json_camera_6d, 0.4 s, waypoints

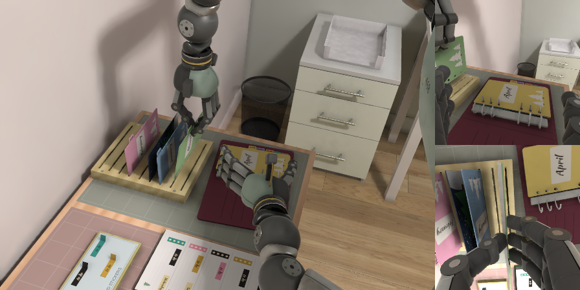R -49 -48 999, -5 77 63, 95 23 -20, 0, tips 0 -8 144, 23 6 146, 0 6 146, -23 5 146. L 85 38 966, -6 -51 86, 99 8 12, 126, tips 0 76 145, 23 -74 147, 0 -74 147, -23 -74 147. Base. Camera 747, 6 -77 -63
{"right": {"position": [-0.049, -0.048, 0.999], "rotation": [0.303, -0.590, 0.748, 0.951, 0.232, -0.203], "gripper": 0.000, "thumb": [0.000, -0.008, 0.144], "index": [0.023, 0.006, 0.146], "middle": [0.000, 0.006, 0.146], "ring": [-0.023, 0.005, 0.146]}, "left": {"position": [0.085, 0.038, 0.966], "rotation": [0.127, -0.857, -0.500, 0.990, 0.079, 0.116], "gripper": 0.126, "thumb": [0.000, 0.076, 0.145], "index": [0.023, -0.074, 0.147], "middle": [0.000, -0.074, 0.147], "ring": [-0.023, -0.074, 0.147]}, "base": [0.000, 0.000, 0.000]}

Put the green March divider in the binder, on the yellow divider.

{"right": {"position": [-0.045, -0.094, 0.960], "rotation": [0.304, -0.592, 0.746, 0.951, 0.231, -0.205], "gripper": 0.000, "thumb": [0.000, 0.006, 0.137], "index": [0.023, -0.001, 0.143], "middle": [0.000, -0.001, 0.143], "ring": [-0.023, -0.002, 0.143]}, "left": {"position": [0.086, 0.038, 0.966], "rotation": [0.127, -0.857, -0.500, 0.990, 0.079, 0.116], "gripper": 0.126, "thumb": [0.000, 0.076, 0.145], "index": [0.023, -0.074, 0.147], "middle": [0.000, -0.074, 0.147], "ring": [-0.023, -0.074, 0.147]}, "base": [0.000, -0.001, 0.000]}
